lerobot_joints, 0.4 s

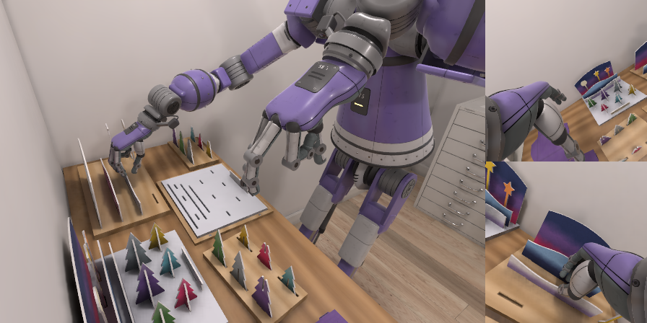R joints 46 45 -38 83 32 -47 30, 580 -308 886, 14 0 -99, 99 -2 14, 13, tips 15 33 124, 23 61 126, 6 61 125, -10 40 66. L joints 118 63 -95 125 65 -75 66, 462 202 1136, 0 0 -100, -100 0 0, 96, tips 15 12 123, 23 -106 124, 6 -106 125, -10 -41 66. Torso joints 508. Base. Camera 688 436 1337, -47 -71 -52, -84 54 3
{"right_j1.pos": 45.8, "right_j2.pos": 44.6, "right_j3.pos": -37.6, "right_j4.pos": 83.1, "right_j5.pos": 32.0, "right_j6.pos": -47.2, "right_j7.pos": 29.7, "right_grip.pos": 14, "right_thumb_x.pos": 14.7, "right_thumb_y.pos": 32.9, "right_thumb_z.pos": 124.4, "right_index_x.pos": 23.4, "right_index_y.pos": 61.2, "right_index_z.pos": 125.7, "right_middle_x.pos": 6.0, "right_middle_y.pos": 60.7, "right_middle_z.pos": 125.3, "right_ring_x.pos": -9.9, "right_ring_y.pos": 40.2, "right_ring_z.pos": 65.8, "left_j1.pos": 117.9, "left_j2.pos": 62.7, "left_j3.pos": -95.3, "left_j4.pos": 124.6, "left_j5.pos": 65.4, "left_j6.pos": -75.1, "left_j7.pos": 65.7, "left_grip.pos": 100, "left_thumb_x.pos": 15.1, "left_thumb_y.pos": 12.3, "left_thumb_z.pos": 123.0, "left_index_x.pos": 23.2, "left_index_y.pos": -105.6, "left_index_z.pos": 124.3, "left_middle_x.pos": 5.9, "left_middle_y.pos": -106.2, "left_middle_z.pos": 125.3, "left_ring_x.pos": -10.2, "left_ring_y.pos": -40.7, "left_ring_z.pos": 66.0, "t1.pos": 507.8, "forward.pos": 0.0, "left.pos": 0.0, "turn_left.pos": 0.0}

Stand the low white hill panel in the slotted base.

{"right_j1.pos": 45.8, "right_j2.pos": 43.5, "right_j3.pos": -37.9, "right_j4.pos": 80.8, "right_j5.pos": 31.4, "right_j6.pos": -45.5, "right_j7.pos": 29.1, "right_grip.pos": 14, "right_thumb_x.pos": 14.7, "right_thumb_y.pos": 33.0, "right_thumb_z.pos": 124.4, "right_index_x.pos": 23.3, "right_index_y.pos": 61.2, "right_index_z.pos": 125.7, "right_middle_x.pos": 6.0, "right_middle_y.pos": 60.6, "right_middle_z.pos": 125.3, "right_ring_x.pos": -9.9, "right_ring_y.pos": 40.2, "right_ring_z.pos": 65.9, "left_j1.pos": 117.9, "left_j2.pos": 62.7, "left_j3.pos": -95.3, "left_j4.pos": 124.5, "left_j5.pos": 65.4, "left_j6.pos": -75.0, "left_j7.pos": 65.6, "left_grip.pos": 100, "left_thumb_x.pos": 15.1, "left_thumb_y.pos": 12.0, "left_thumb_z.pos": 123.1, "left_index_x.pos": 22.6, "left_index_y.pos": -105.7, "left_index_z.pos": 124.2, "left_middle_x.pos": 5.5, "left_middle_y.pos": -106.2, "left_middle_z.pos": 125.3, "left_ring_x.pos": -10.2, "left_ring_y.pos": -40.7, "left_ring_z.pos": 65.9, "t1.pos": 507.8, "forward.pos": -0.2, "left.pos": 0.1, "turn_left.pos": 0.0}
